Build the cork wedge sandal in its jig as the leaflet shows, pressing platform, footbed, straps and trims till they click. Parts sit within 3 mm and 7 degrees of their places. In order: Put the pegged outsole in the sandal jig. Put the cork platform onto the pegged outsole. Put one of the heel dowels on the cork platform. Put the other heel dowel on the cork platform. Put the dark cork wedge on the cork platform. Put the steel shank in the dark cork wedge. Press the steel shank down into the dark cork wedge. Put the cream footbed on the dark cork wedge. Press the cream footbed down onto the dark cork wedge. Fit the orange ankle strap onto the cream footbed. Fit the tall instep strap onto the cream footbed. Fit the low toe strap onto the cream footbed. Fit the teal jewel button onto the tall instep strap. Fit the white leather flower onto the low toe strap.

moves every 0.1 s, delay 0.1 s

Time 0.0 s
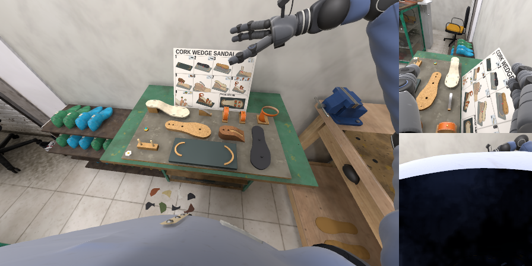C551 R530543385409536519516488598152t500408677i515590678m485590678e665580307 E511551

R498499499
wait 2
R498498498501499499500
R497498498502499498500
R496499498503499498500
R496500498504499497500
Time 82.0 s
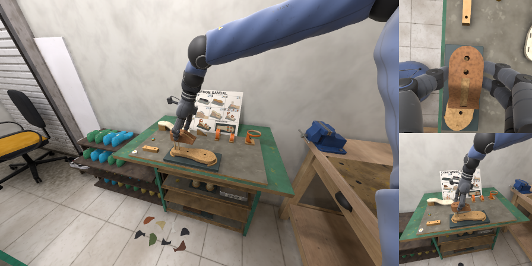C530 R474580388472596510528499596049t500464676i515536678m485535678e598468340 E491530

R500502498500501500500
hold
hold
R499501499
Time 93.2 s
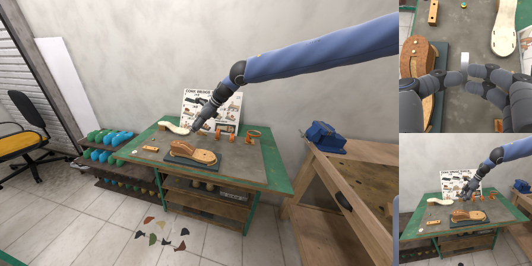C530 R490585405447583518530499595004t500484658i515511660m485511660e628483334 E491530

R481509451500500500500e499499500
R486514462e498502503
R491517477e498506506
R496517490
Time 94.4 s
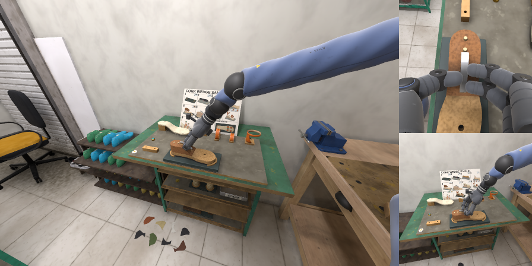C530 R483595386447583518530498595004t500484658i515511660m485511660e626485337 E491530

R499501498
R499501499
hold
hold
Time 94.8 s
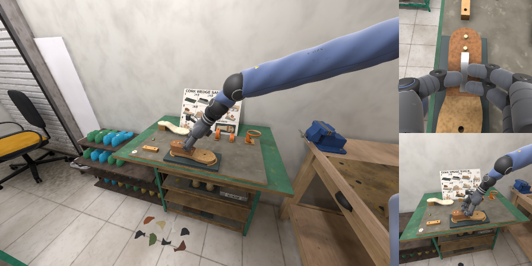C530 R483596386448583518530498595004t500484658i515511660m485511660e626485337 E491530

hold
Rt500502499m500498499
Rt500501500i500499500m500499500
Rt500499500i500501500m500501500
Rt500498500i500503500m500502500
Rt500496500i500504500m500504500
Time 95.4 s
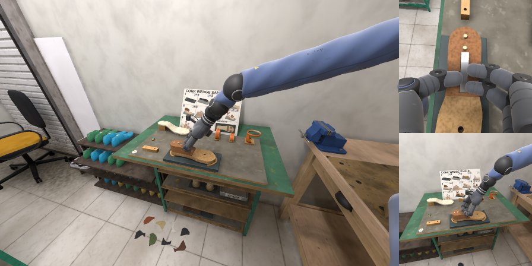C530 R483596386448583518530498595004t500484659i515511660m485511660e626485337 E491530

Rt500495500i500506500m500506500
Rt500495500i500507500m500508500
Rt500497500i500506500
hold
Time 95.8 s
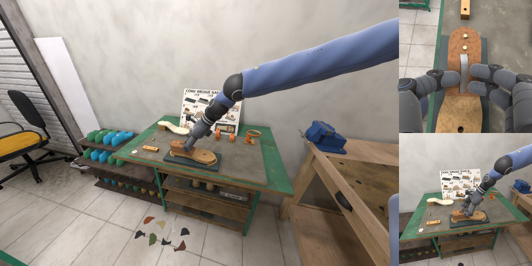C530 R483596386448583518530498595017t500479659i515518660m485518660e626485337 E491530

hold
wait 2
R500498498
R503493497
R506488496
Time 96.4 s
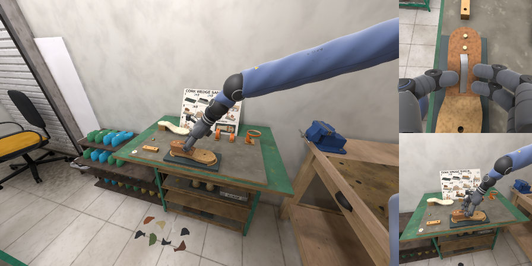C530 R484596386448583518530498595020t500478659i515520660m485520660e626484336 E491530

R507486496
R506487496
R503492498
hold
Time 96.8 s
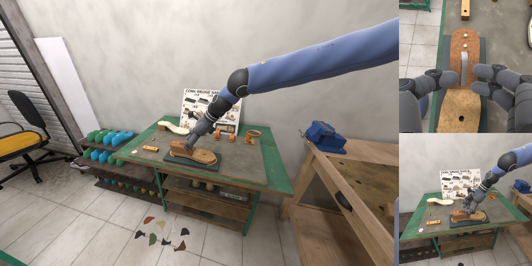C530 R487591385448583518530498595020t500478659i515520660m485520660e630484333 E491530

R499499499
hold
R498499499t500497500i500503500m500504500
R494505503499499499500t500495500i500505500m500505500
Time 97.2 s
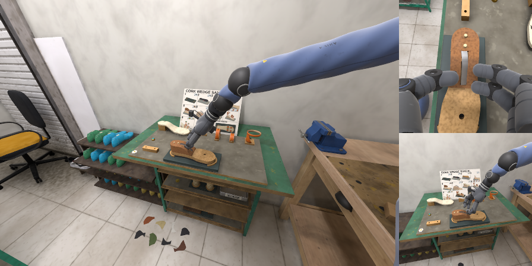C530 R487591385448583518530498595021t500477659i515521660m485521660e629484333 E491530

R490511506497499497500e483499513
R490512506e483499512
R491509504
R496505500
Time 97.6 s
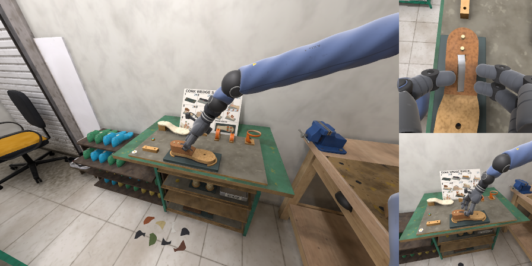C530 R483596387450585515529500596030t500473659i515525660m485525660e623483338 E491530

R498502499500500500500
R499501500
R499501502
R499501503
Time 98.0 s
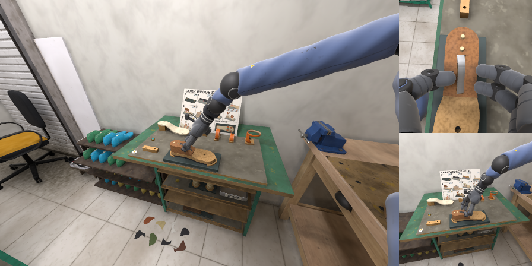C530 R483596388450585515529500596029t500473658i515525660m485525660e623484339 E491530

R500500503i500501501m500501500
R500500503
R500500503t500500501
R500498501
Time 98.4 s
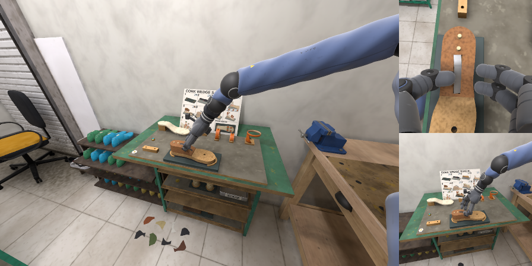C530 R483596389450585515529501596030t500473658i515525660m485526660e623484339 E491530

R501496499t500500501
R501493494
R502490489
R502488487
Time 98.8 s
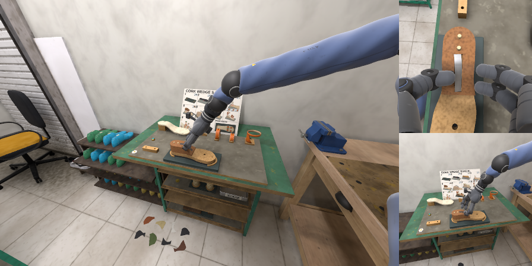C530 R484594387450585515529501596031t500472659i515525660m485526660e624483337 E491530

R502489489
R501493493
hold
R499499499
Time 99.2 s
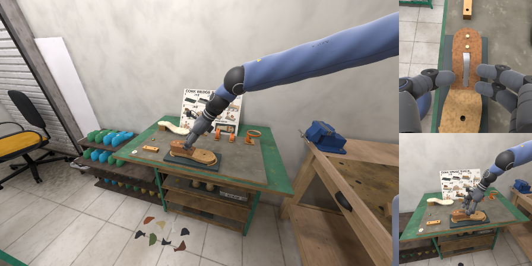C530 R485591385450585515529500596031t500472659i515525660m485526660e626482335 E491530

hold
R499499499
R497504504500499500500
R494509508500498500500e493505509
R493511507
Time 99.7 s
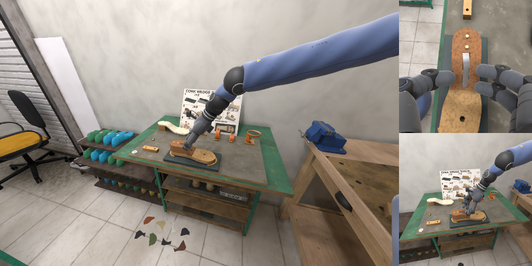C530 R484593386450585514528501596031t500472659i515525660m485526660e624483337 E491530

R494509503
R496505500
R498502500
R498502501
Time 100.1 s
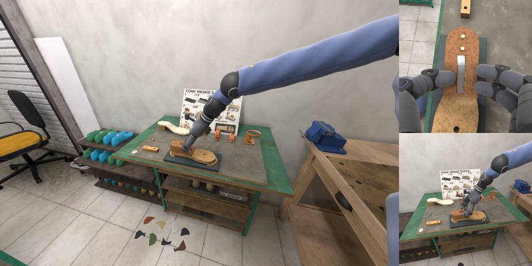C530 R483596388449585514527501596030t500473658i515525660m485526660e623484339 E491530

R499501502
R499501503
R499501503
R499501503t500500501
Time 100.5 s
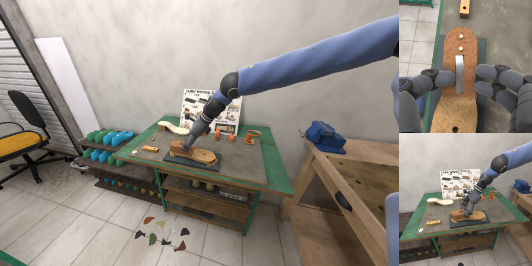C530 R483596389449585514527501596030t500473658i515525660m485526660e623484339 E491530

R500501503
R500499501t500501501
R501498499501500499500
R501494494
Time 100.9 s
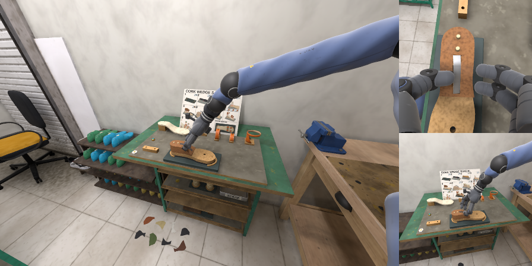C530 R483596390449585514527501596031t500472659i515525660m485526660e623484339 E491530

R502490489
R503488487
R503489489
R501493493
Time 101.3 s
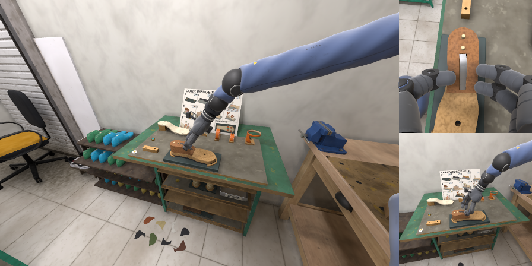C530 R485593386450585514527500596030t500473659i515525660m485526660e625482336 E491530

hold
hold
hold
R497504504500498500500
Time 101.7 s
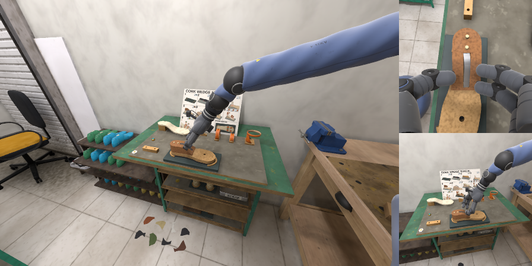C530 R485592385450585514527500596030t500473659i515525660m485526660e626482335 E491530

R494509509500496500500e494507509
R493512509500496500500e493507510
R494509504e496506507
R496505500t500499500e499504505
